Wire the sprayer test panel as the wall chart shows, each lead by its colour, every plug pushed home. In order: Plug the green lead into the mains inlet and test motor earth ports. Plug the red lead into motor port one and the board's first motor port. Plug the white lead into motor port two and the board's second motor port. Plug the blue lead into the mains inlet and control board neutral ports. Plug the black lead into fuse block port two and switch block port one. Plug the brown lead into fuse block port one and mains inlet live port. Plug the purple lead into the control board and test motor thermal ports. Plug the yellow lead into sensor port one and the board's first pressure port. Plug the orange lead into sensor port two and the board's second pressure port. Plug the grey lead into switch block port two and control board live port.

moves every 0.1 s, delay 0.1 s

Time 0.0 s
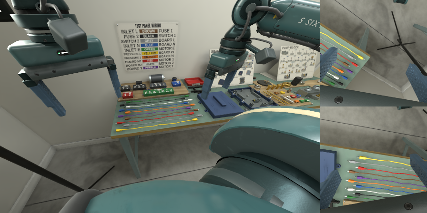C541 R551552329500600500416500446110e614514292 L462540297500600500416500445110e406499249 E467541

hold
R500497500 L500497500
R500490500e500491500 L500490500e500491500
R500483500e500482500 L500483500e500482500
R500480500e500478500 L500480500e499478500
R500483500e500481500 L500483500e499482500
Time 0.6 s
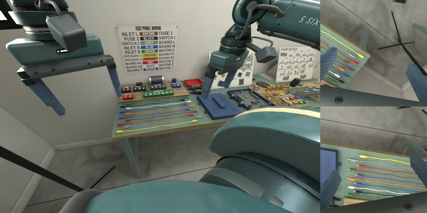C541 R551551329500600500416500446110e614515292 L462539297500600500416500445110e406500249 E467541

R500490500e500489500 L500490500e500489500
hold
hold
hold
hold
hold
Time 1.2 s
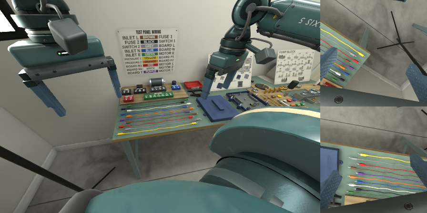C541 R551552329500600500416500446110e614514292 L462540297500600500416500445110e406499249 E467541

hold
L499501500
L498503500500499498500e495507501
L497506500500498497500e492512502
L496509500499497496500e490516503
L496510499499497496500e488519503
L495512499500496495500e486524503
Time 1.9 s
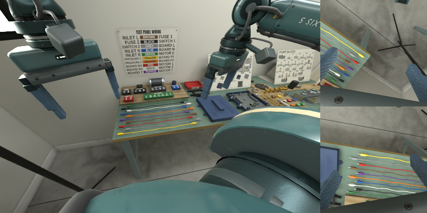C541 R551552329500600500416500446110e614514292 L461542297504600499418503443110e403503250 E467541

L493515500500494494500e484529501
L491517499499493493500e483533500
L490519499499491492500e482537498
L489521498499490492500e482540495
L488523498499489492500e483544493
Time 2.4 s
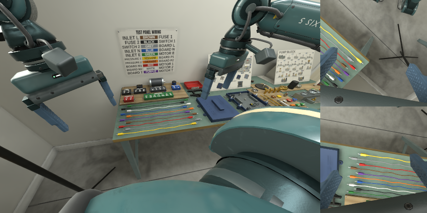C541 R551552329500600500416500446110e614514292 L457550297515599500426511434110e394520250 E467541

L485524497499487492500e484547490
L484526496499485492500e484547486
L482529495498483492500e486548480
L481530493498482492500e489548477
L479531491497481493500e491547473
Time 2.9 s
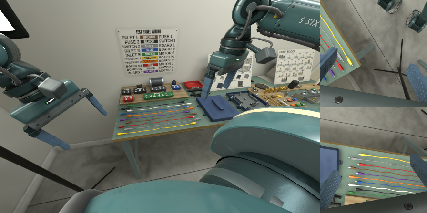C541 R551552329500600500416500446110e614514292 L449564295530595504447520417110e386544243 E467541

L478533489496480495500e494546471
L477533487496479496500e497541469
L477533484496478497500e498539464
L476533482495478498500e500535463
L477532480494478499500e502530462
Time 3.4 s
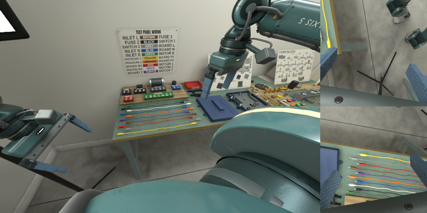C541 R551552329500600500416500446110e614515292 L437581289537592511484518403110e383568227 E467541

L477531478494479500500e504526462
L478529476494480501500e504521462
L479528475494481502500e505517464
L481525476494482503500e505513466
L483522476494484503500e505509469
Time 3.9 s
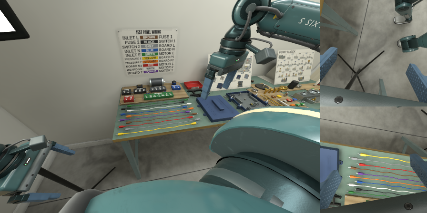C541 R551552329500600500416500446110e614515292 L425597277532594515523508403110e385581206 E467541

L485518477495486504500e505507472
L486516478495487504500e505505475
L488513480495489504500e504502478
L490511483496491503500e503501482
L492508487497493503500e502500486
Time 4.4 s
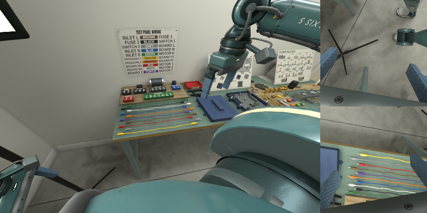C541 R551552329500600500416500446110e614515292 L417607265522597513547501412110e387584191 E467541

L494506490498495502500e502500490
L497503493498497501500e502500493
L498502496499498501500
hold
hold
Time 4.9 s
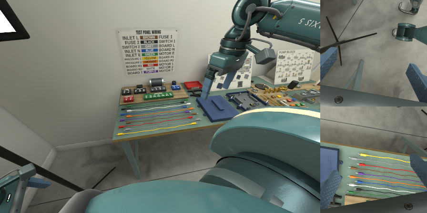C541 R551552329500600500416500446110e614515292 L414610261518598511555500416110e388584186 E467541

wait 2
R499502501500501500500
R498506502500504500500e500505504
R497510504499508500500e500510508
R495515506498511501500e499514512
R493520507498514501500e499518515
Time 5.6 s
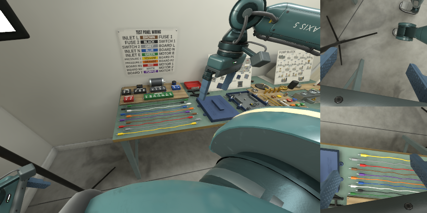C541 R550554330500600499413500451110e614516294 L414610260517598511555500416110e388584186 E467541

R491524507498517501500e498522517
R488528506498520501500e496524518
R485532506498522500500e494529521
R482535504498524500500e492533522
R479536503497526501500
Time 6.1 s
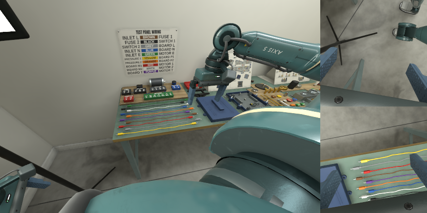C541 R545568333498600496402498482110e612528304 L414610261517598511555500416110e388584186 E467541

R475537500497526501500
R473537497497526501500e485538519
R471536494497527501500e485534515
R469534491497527502500e481537513
R468533489497526502500e480538511
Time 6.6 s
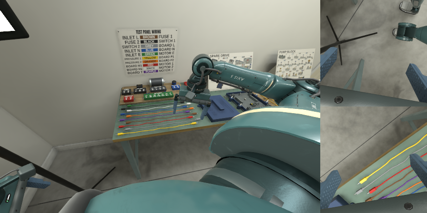C541 R532588333494600492405497530110e604549314 L414610260517598511555500416110e388584186 E467541

R468530487497524502500
R468525485496523502500
R470521484496521502500
R473518484497519502500
R476515485497516502500
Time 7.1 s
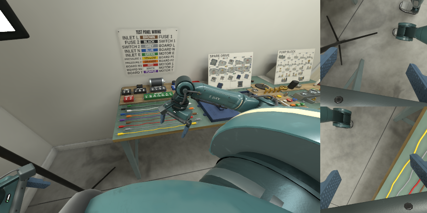C541 R515603326488599490427498568110e593567319 L414610260517598511555500416110e388584186 E467541

R479512487497513502500
R484508490497510501500
R489505493498507501500
R494503496499504501500
hold
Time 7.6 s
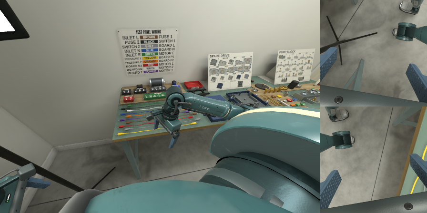C541 R505609320483598488444500583110e586576320 L414610260517598511555500416110e388584186 E467541

R499500499
hold
hold
hold
B505497495
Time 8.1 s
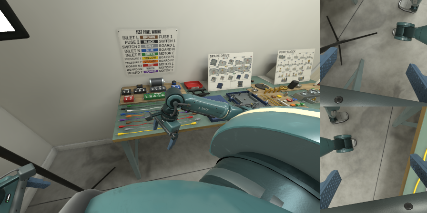C541 R504610319482598488445500584110e586576319 L414610260517598511555500416110e388584186 E467541

B515492487
B526485477
B535479469
B543474461
B549471456
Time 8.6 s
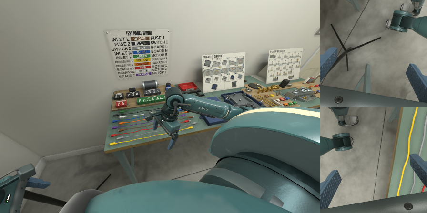C541 R504610319482598489445500584110e585576318 L414610261517598511555500416110e389584182 E467541

B553468451
B556466449
B556466449
B555467450
R500500500 B551469453
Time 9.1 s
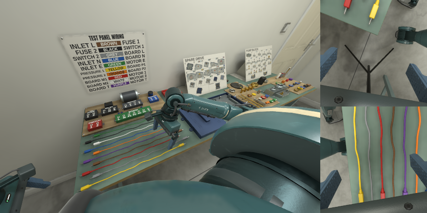C541 R504610319482598488445500584110e584576317 L414610260517598511555500416110e389584180 E467541

B546472458
B538477465
B530483473
B520489481
B510494491
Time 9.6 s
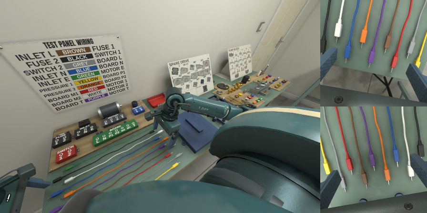C541 R504610319482598488445500584110e585576318 L414610260517598511555500416110e389584184 E467541

hold
hold
hold
hold
hold
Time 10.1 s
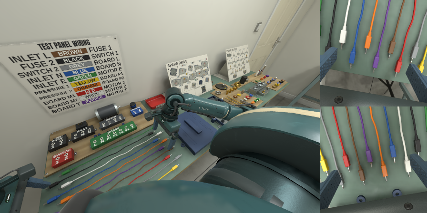C541 R504610319482598488445500584110e586576319 L414610261517598511555500416110e388584186 E467541

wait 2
E512501
E538502
E571504
E597506
E606507
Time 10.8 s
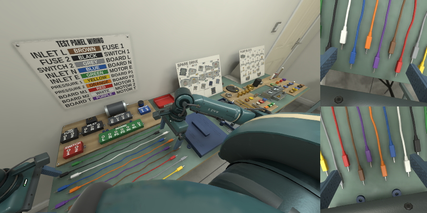C541 R516609318481598491456500590110e597576308 L419609271519598509544500410110e384584201 E474541

E594506
E564504
hold
hold
hold
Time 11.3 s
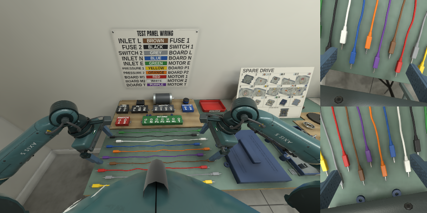C543 R553609304479598500498500600110e622575260 L445609303521598500501500400110e384583253 E499543

hold
hold
hold
R501503515500500492460 L505502515500500507460e510498525
R503505531500500485460e477506538 L510504530500500515460e520495549
R503506537500500481460e476496545 L512505536500500519460e525490556
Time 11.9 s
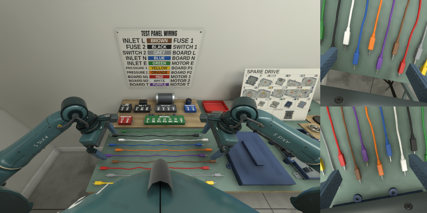C543 R554610308486599500500500600102e620577262 L448609308514599500500500400105e386583259 E500543

R504506533500500480460e479487543 L510505532500500519460e526486551
R503506529501500480460e480483539 L509504528500500519460e525482545
R503507527501500481460e480482535 L507505526501500519460e526481540
R504508524501500481460e479481532 L506506524501500519460e525477536
R504508521501500481460e478481529 L505507520500500519460e525474534
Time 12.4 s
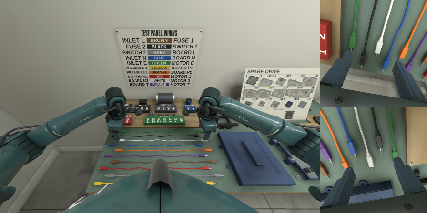C543 R556613324522598499500501600057e608571283 L453612323478598500500500400060e399575285 E500543

R504507518501500481465e477481527 L504507517500500519462e526473531
R504508515500500481500e475482525 L503508515500500519500e528475527
R504508512500500481500e474483523 L501508512500500519500e529478523
R504509510501500481500e472484521 L500508509500501519500e530480520
R504509506501500481500e471486519 L499508505500501519500e531484516
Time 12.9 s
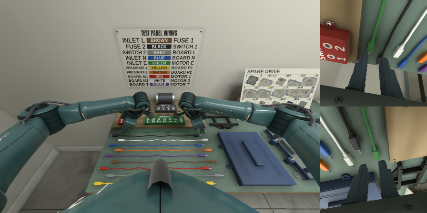C543 R559617332555584499500501600017e596561298 L454616332445583499500499400017e414562301 E500543

R504508504501500482500e471488516 L498508503501500517500e530486513
R502505502500500489500e481493509 L499505502501500510500e519491508
R501502500500500496500
L500500500500500500500
hold
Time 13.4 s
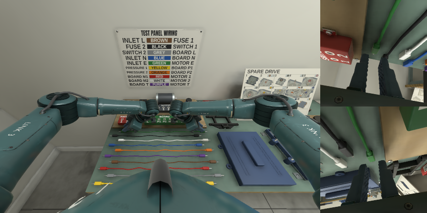C543 R560620333571570500501500600017e585556304 L454619333429571500500500400017e426556307 E500543

hold
hold
R502503499500501500500 L495505499e497497500
R505506498e502497500 L491510499499499500500e496494500
R506509499e501496501 L491512499e499494501
R504510500e500496501 L495510500500500500500e501496501
